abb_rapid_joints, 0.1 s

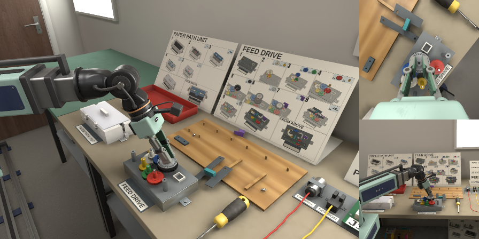R joints 38 92 27 29 -7 -69 -162, 509 -396 89, 24 -34 -91, -82 -58 0, 13. Torso joints 634. Base. Camera 203 -847 512, 54 68 -50, 77 -63 -4
MoveAbsJ [38.2,92.5,27.5,28.8,-7.3,-69.2,-162.1], vmax, fine, tool0;
g_MoveTo 13.0;
Set_torso [634.2];
Set_base [0.0,0.0,0.0];

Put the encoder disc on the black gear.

MoveAbsJ [38.2,92.2,27.3,28.6,-7.3,-68.9,-162.2], vmax, fine, tool0;
g_MoveTo 0.4;
Set_base [0.0,0.1,0.0];
